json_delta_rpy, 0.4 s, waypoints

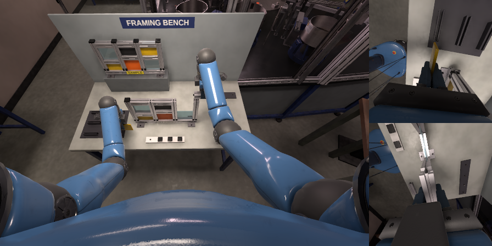R 642 -107 283, 1 -6 -100, 100 -1 1, 29. L 535 367 117, 0 5 -100, 100 0 0, 8. Base. Camera 98 -1 909, 50 0 -86, -1 -100 0

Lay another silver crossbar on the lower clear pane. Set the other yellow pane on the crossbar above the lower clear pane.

{"right": {"position": {"x": -1.3, "y": 94.3, "z": -4.0}, "rotation": {"roll": 0.4, "pitch": 0.4, "yaw": 0.0}, "grip": 0.20}, "left": {"position": {"x": -0.4, "y": 0.4, "z": 0.2}, "rotation": {"roll": -0.1, "pitch": 0.0, "yaw": 0.0}, "grip": 0.00}, "base": {"forward": -0.2, "left": 0.1, "turn_left": 0.0}}
